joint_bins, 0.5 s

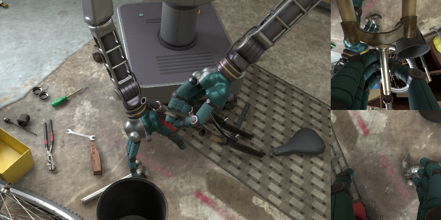R joints 49 118 9 51 102 9 -76, 548 -197 83, 36 31 -88, 18 -95 -26, 202, tips 0 -120 232, 37 118 234, 0 117 234, -37 110 237. L joints 26 96 21 87 126 4 30, 611 -146 401, 17 -65 -74, 98 15 10, 0, tips 0 10 231, 37 -6 235, 0 -12 235, -37 -1 232. Torso joints 17. Camera 1372 -421 1402, -62 18 -76, 20 98 7

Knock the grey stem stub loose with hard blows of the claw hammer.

122 128 126 125 122 128 142 255 128 128 128 128 128 128 128 128 128 128 133 126 128 128 128 128 128 128 128 0 128 128 128 128 128 128 128 128 128 128 128 128 128
